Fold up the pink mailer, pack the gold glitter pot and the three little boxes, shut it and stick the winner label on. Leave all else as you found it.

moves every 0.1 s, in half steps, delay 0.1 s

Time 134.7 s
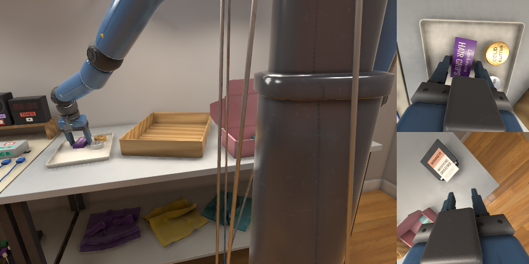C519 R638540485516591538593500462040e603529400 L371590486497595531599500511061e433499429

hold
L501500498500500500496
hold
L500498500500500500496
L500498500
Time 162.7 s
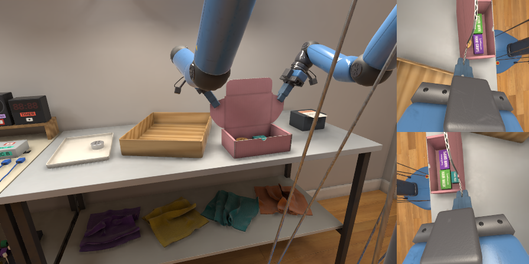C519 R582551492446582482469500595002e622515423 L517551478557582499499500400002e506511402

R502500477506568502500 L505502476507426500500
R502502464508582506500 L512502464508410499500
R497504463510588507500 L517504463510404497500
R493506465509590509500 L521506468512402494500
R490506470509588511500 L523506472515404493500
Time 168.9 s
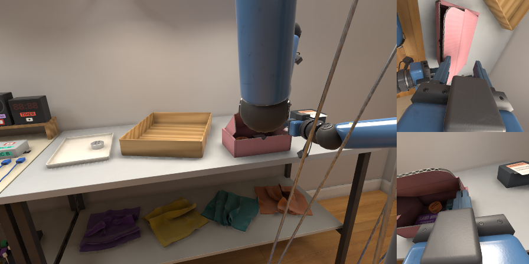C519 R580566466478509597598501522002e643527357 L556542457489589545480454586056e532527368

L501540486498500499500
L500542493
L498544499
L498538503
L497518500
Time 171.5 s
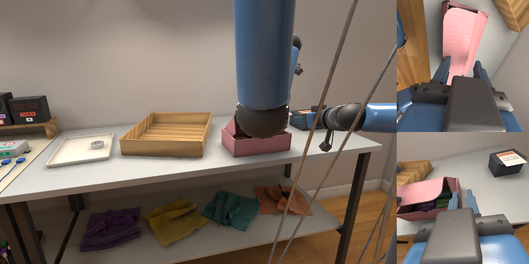C519 R592563459479536591598500522019e649522342 L556551454490589544479455587056e529529363

R515498513476496492500
R510498517475490490500
R504498525472484487500
R499500532468478486500
R494500542460472483500
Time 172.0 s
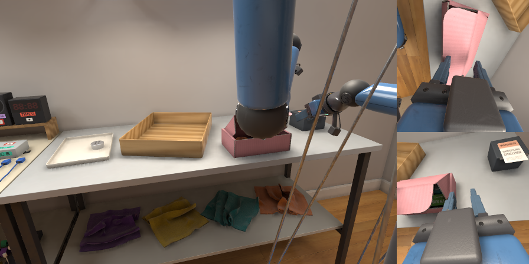C519 R595562464477559578595497530036e638525346 L556550454490589544479455587056e529529363

R487500552454466479500
R481500560450460476500
R480502562449458475500
R476504564465450477500
R470506568486438482500
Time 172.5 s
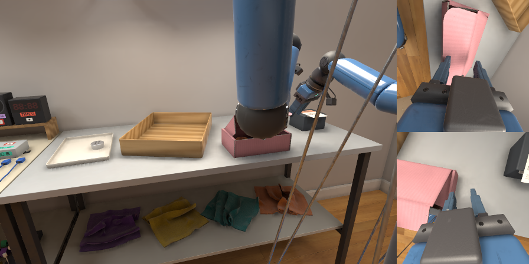C519 R590562480472589536577498563036e624529387 L556550454490589544479455587056e529529363

R463508567498432489500
R459510567503430490500
R449516559503430492500
R440522548501432498500
R422532529497440510500
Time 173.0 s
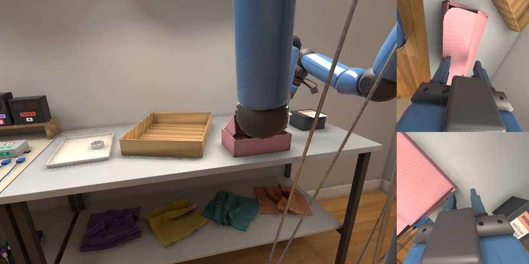C519 R578566498465593513522494597036e617519415 L556550454490589544479455587056e529529363

R404542509495450524500
R404546492493460527500
R411544482494468525500
R427538474495476521500
R459530465497488510500
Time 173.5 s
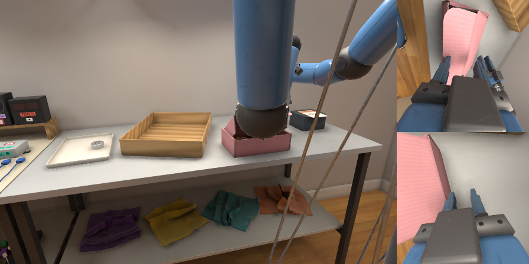C519 R556576498447585491483500599036e610509429 L556551454490589544479455587056e529529363

R483520465
R495508479
R500504490 L500500500
hold
hold
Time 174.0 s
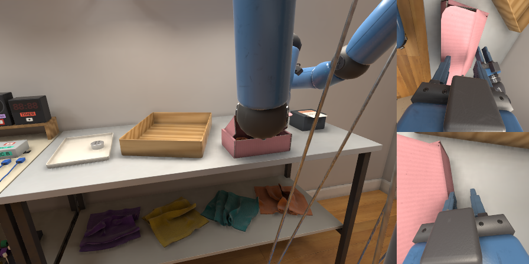C519 R550580492444582487477500597035e608510427 L556550454490589544479455587056e529529363

L500512507
L499524512502502501500
L498528513504502501500
L496528512509500501500
L498526513513500502500
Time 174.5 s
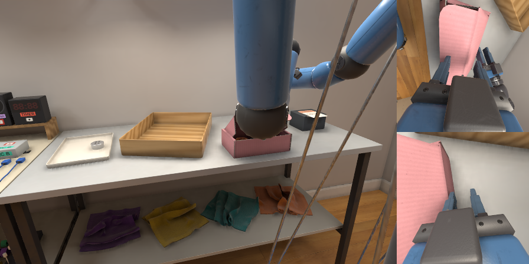C519 R550580492444582487477500597035e608510427 L556554456490589545480454587057e529529362

L497524515515500503500
L497522515515500503500
L497520515515500503500
L495518516
L495518516
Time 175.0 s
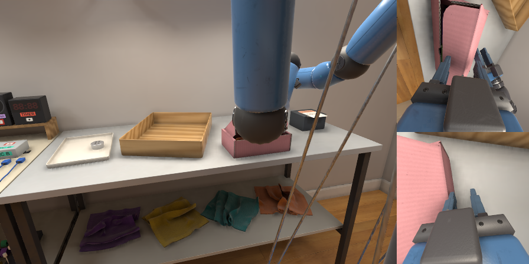C519 R550580492444582487477500597035e608510427 L555560459487583555481444581056e527529358

L497518515
L499518512
L498516506494500498497
L499518502485500497500
L501522498476500495508
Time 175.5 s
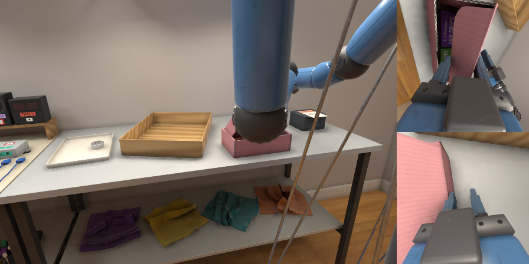C519 R550580492444582487477500597035e608510427 L555565461488584553481446582057e528529360

L502522497472500494500
L501514498481500496500
L500510500
hold
hold
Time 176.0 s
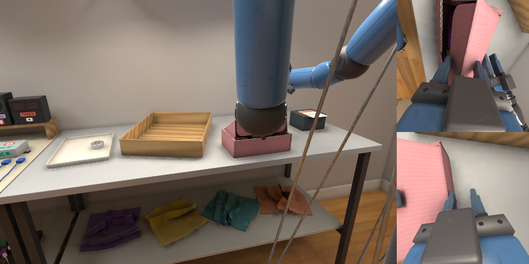C519 R550580492444582487477500597035e608510427 L555568461491591540480459589056e529528365

hold
hold
L501514488479500495505
L503524480458500489500
L503526482457500491497
L502526487463500493500
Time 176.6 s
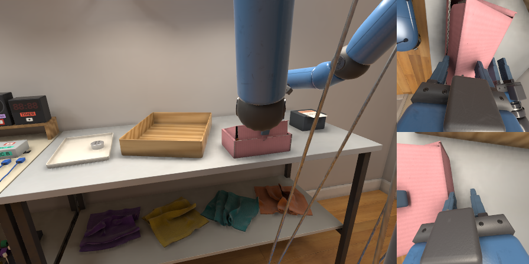C519 R550580492444582487477500597036e608510427 L555571458495597523478477595061e530527370

L501526491474500496500
L501524496482500497500
L501518496490500497500
L500512497
hold
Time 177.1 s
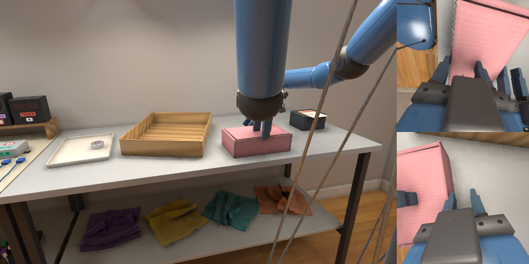C519 R550580492444582487478500597036e608510427 L556575457499600506478494597060e532525378

hold
R506478519 L474482501505500494494
R515450538 L446454503509500487500
R525432538 L424446509513502482494
R537436524500504500506 L411458510517504477500
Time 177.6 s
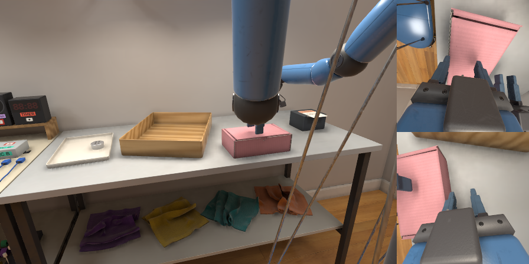C519 R553571498444582487478500597036e610508430 L545568458508599511478491597060e527526374

R554456524493530502500 L406464510518504476500
R567480527485560504500 L415466512517502477494
R571492525481572506500 L450480508511502488500
R571496522481572509500 L483494503504500498494
R570496516483572513500 L500500500500500500500
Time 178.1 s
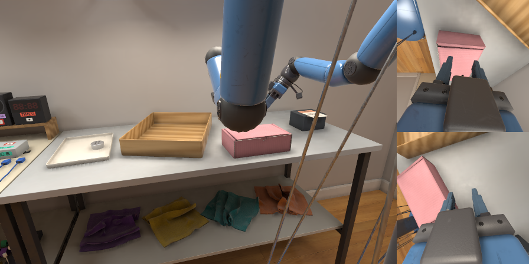C519 R569564504440580505522511597042e617514424 L528561460523595523478482596042e521527370

R569496513484572515500 L503500500500500500494
R572498510481570519500
R571498507482570521500 L500500500500500500494
R572498503483570523500
R574498500482568524500
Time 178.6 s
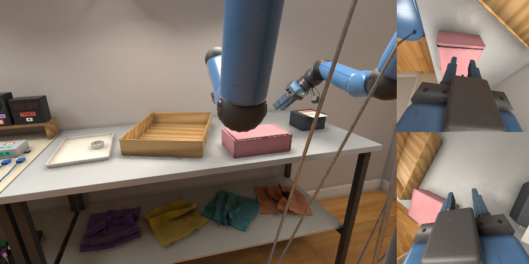C519 R589563508440573534574534558042e626523410 L528561460523595523478482596030e521527370

R575498495484568528500
R576498491485568531500
R575498488488566533500
R575498485490564535500
R575502478490564537500
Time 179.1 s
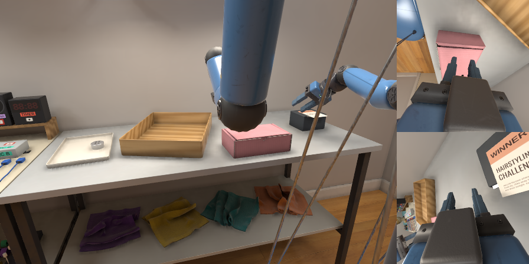C519 R610563506451563560579562499042e629528393 L528561460523595523478483596030e521527370

R575506475492562541500
R574508473494562542500
R572506469497560542500
R568506465499554542500
R558508468500548537500
